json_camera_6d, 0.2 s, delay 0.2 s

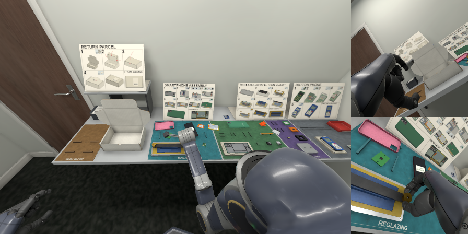R 52 169 739, 0 76 65, 16 -64 75, 18, tips 15 29 124, 24 62 126, 6 62 125, -10 41 65, -21 40 59. L -442 297 407, 11 -8 99, -8 99 9, 42, tips 15 -8 118, 15 -86 119, 7 -44 74, -10 -40 66, -21 -39 60. Base. Head -30 40. Camera 663, 0 -76 -64
{"right": {"position": [0.052, 0.169, 0.739], "rotation": [-0.987, -0.105, 0.123, 0.162, -0.639, 0.752], "gripper": 0.018, "thumb": [0.015, 0.029, 0.124], "index": [0.024, 0.062, 0.126], "middle": [0.006, 0.062, 0.125], "ring": [-0.010, 0.041, 0.065], "little": [-0.021, 0.040, 0.059]}, "left": {"position": [-0.442, 0.297, 0.407], "rotation": [0.990, 0.089, -0.107, -0.079, 0.992, 0.094], "gripper": 0.042, "thumb": [0.015, -0.008, 0.118], "index": [0.015, -0.086, 0.119], "middle": [0.007, -0.044, 0.074], "ring": [-0.010, -0.040, 0.066], "little": [-0.021, -0.039, 0.060]}, "base": [0.000, 0.000, 0.000], "head": [-0.524, 0.699]}

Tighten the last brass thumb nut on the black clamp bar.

{"right": {"position": [0.053, 0.169, 0.738], "rotation": [-0.935, -0.227, 0.273, 0.356, -0.599, 0.718], "gripper": 0.001, "thumb": [0.018, 0.056, 0.115], "index": [0.022, 0.049, 0.121], "middle": [0.006, 0.049, 0.119], "ring": [-0.010, 0.041, 0.061], "little": [-0.020, 0.040, 0.056]}, "left": {"position": [-0.441, 0.297, 0.407], "rotation": [0.990, 0.088, -0.107, -0.079, 0.993, 0.093], "gripper": 0.042, "thumb": [0.015, -0.008, 0.118], "index": [0.015, -0.086, 0.119], "middle": [0.007, -0.043, 0.073], "ring": [-0.010, -0.040, 0.066], "little": [-0.021, -0.039, 0.059]}, "base": [0.000, 0.000, 0.001], "head": [-0.521, 0.699]}
